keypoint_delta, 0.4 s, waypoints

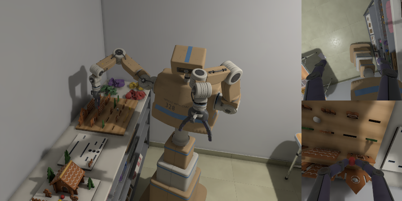R -372 949 1477, -1 100 1, -5 1 -100, 14, tips 0 -15 146, 0 15 146. L 231 695 863, 0 100 0, -88 0 47, 126, tips 0 75 146, 0 -74 147. Base. Camera 1094, 2 51 86, 100 -3 0

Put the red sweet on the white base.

R511529362503501484500500512t500508496i500487495 L500500500 B500500500
